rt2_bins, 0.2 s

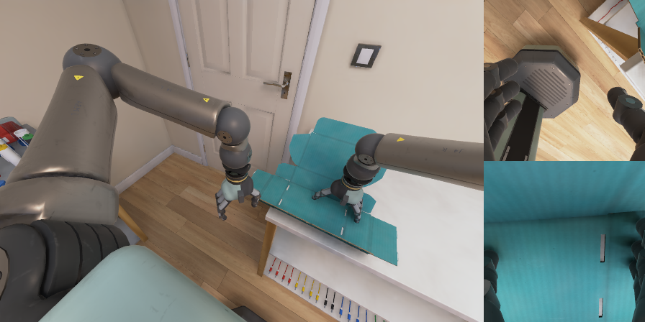R 615 -82 819, 13 -2 -99, -2 -100 2, 126, tips 0 -76 145, 23 74 147, 0 74 147, -23 75 146. L 397 208 884, 1 -2 -100, 68 -74 2, 87, tips 0 53 145, 23 -52 147, 0 -52 147, -23 -52 147. Base. Head 29 43. Camera 125 42 1393, 63 36 -69, 49 -87 0

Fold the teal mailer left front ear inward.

0 128 128 128 128 128 128 0 128 128 128 128 128 128 128 128 128 128 128 128 137 126 106 128 128 127 79 128 128 128 128 128 128 128 128 128 128 128 128 128 128 128 128 128
